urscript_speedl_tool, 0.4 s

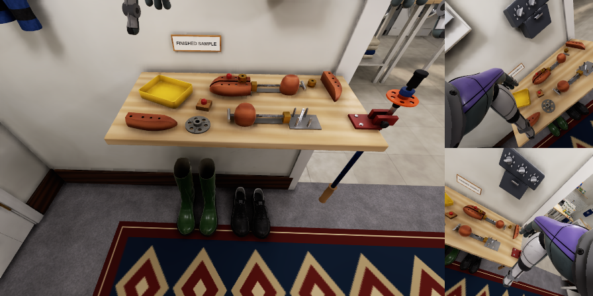R 254 83 309, 0 100 0, 18 0 98, 96, tips 15 -12 123, 21 106 124, 4 106 125, -13 107 122. L -114 105 375, 0 100 0, -18 0 -98, 96, tips 15 12 123, 21 -106 124, 4 -106 125, -13 -107 122. Base. Camera 405, 0 75 66, 100 0 0

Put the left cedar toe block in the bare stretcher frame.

speedl(in_tool([0.000, 0.000, 0.000, 0.00, 0.00, 0.00]), a=5) # right
rq_move(0) # right
set_thumb([0.000, 0.000, 0.000]) # right
set_index([0.000, 0.000, 0.000]) # right
set_middle([0.000, 0.000, 0.000]) # right
set_ring([0.000, 0.000, 0.000]) # right
speedl(in_tool([0.000, 0.000, 0.000, 0.00, 0.00, 0.00]), a=5) # left
rq_move(0) # left
set_thumb([0.000, 0.000, 0.000]) # left
set_index([0.000, 0.000, 0.000]) # left
set_middle([0.000, 0.000, 0.000]) # left
set_ring([0.000, 0.000, 0.000]) # left
set_base([0.033, -0.078, 0.119])
